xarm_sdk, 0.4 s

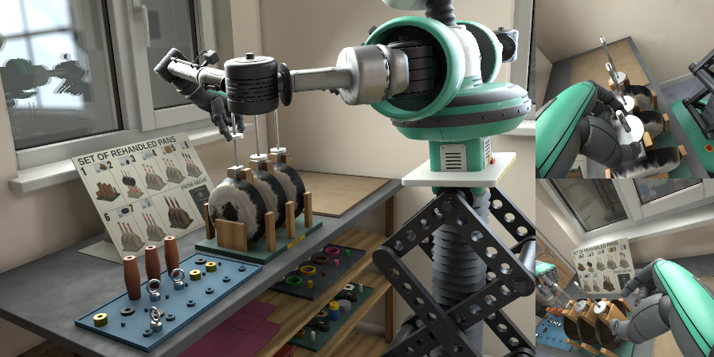R 389 -182 383, 1 88 -47, 100 -2 0, 21, tips 14 22 125, 15 72 126, 6 43 74, -10 40 66, -22 39 59. L 470 199 305, -37 -5 -93, -7 100 -2, 25, tips 15 -19 124, 16 -72 125, 6 -45 62, -10 -43 56, -22 -42 51. Base. Camera -275 1145 490, 55 -80 -25, -83 -56 -6
right.set_servo_cartesian([389.4, -182.4, 383.2, 179.8, -61.7, 89.3])
right.set_gripper_position(185)
right.move_thumb(14.3, 21.6, 124.9)
right.move_index(15.5, 71.8, 125.9)
right.move_middle(6.2, 43.2, 73.7)
right.move_ring(-9.8, 40.3, 65.7)
right.move_little(-21.5, 38.8, 59.2)
left.set_servo_cartesian([470.4, 199.2, 304.9, -178.6, -22.1, -176.7])
left.set_gripper_position(217)
left.move_thumb(15.3, -18.9, 124.2)
left.move_index(15.6, -71.6, 124.8)
left.move_middle(6.5, -45.2, 62.4)
left.move_ring(-10.1, -43.4, 55.7)
left.move_little(-22.0, -42.0, 51.0)
base.move(0.0, 0.0, 0.0)

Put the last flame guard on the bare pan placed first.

right.set_servo_cartesian([389.4, -182.6, 383.3, 179.8, -61.7, 89.3])
right.move_thumb(14.5, 21.8, 124.9)
right.move_index(15.4, 71.6, 125.8)
right.move_middle(6.1, 43.3, 73.9)
right.move_ring(-9.9, 40.0, 65.5)
right.move_little(-21.4, 39.6, 59.0)
left.set_servo_cartesian([470.8, 198.4, 244.0, -178.6, -22.0, -176.7])
left.set_gripper_position(84)
left.move_thumb(16.6, -35.8, 121.2)
left.move_index(17.4, -55.1, 121.0)
left.move_middle(6.5, -45.2, 62.3)
left.move_ring(-10.2, -43.7, 55.4)
left.move_little(-21.6, -42.1, 51.2)
base.move(0.0, -0.2, 0.0)
